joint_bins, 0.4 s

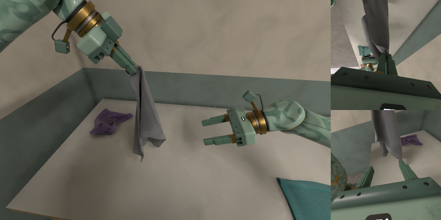R joints 77 53 -79 105 -60 51 -77, 460 -76 1096, 0 91 -41, 100 0 0, 70. L joints 104 48 -64 102 136 -102 2, 489 152 1279, 28 -51 -81, 96 9 28, 4. Torso joints 373. Base. Head 8 38. Camera 140 12 1422, 78 11 -62, 14 -99 0

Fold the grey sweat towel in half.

128 128 128 128 128 128 128 163 128 128 128 128 128 128 128 0 128 128 128 128 128 128
